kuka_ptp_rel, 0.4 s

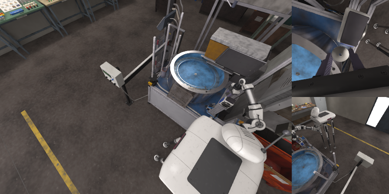R joints 36 112 -77 82 -70 104 -72, 776 78 255, 2 1 -100, -85 -53 -2, 44. Torso joints 660. Base. Camera -214 325 1235, 34 33 -88, 68 -73 -1

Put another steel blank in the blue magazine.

PTP_REL {A1 11.65, A2 -0.77, A3 1.94, A4 3.50, A5 0.12, A6 0.94, A7 -0.44}
GRIP(34.0)
